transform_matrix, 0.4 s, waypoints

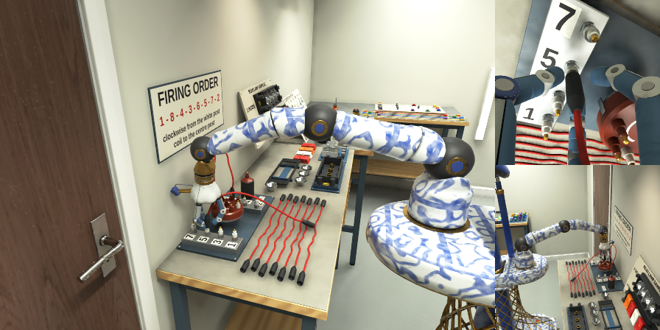R 707 103 77, 7 -7 -99, -10 -99 7, 30, tips 0 -23 147, 20 12 146, -20 12 146. Base. Camera 271 894 623, 32 -87 -37, -94 -34 -3
matrix: 0.992 -0.101 0.072 0.707 -0.096 -0.993 -0.073 0.103 0.079 0.065 -0.995 0.077; gripper: 0.030; thumb: 0.000 -0.023 0.147; index: 0.020 0.012 0.146; middle: -0.020 0.012 0.146
base: 0.000 0.000 0.000

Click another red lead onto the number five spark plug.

matrix: 0.992 -0.104 0.074 0.707 -0.099 -0.992 -0.075 0.103 0.081 0.067 -0.994 0.093; gripper: 0.031; thumb: 0.000 -0.023 0.146; index: 0.019 0.011 0.146; middle: -0.020 0.011 0.146
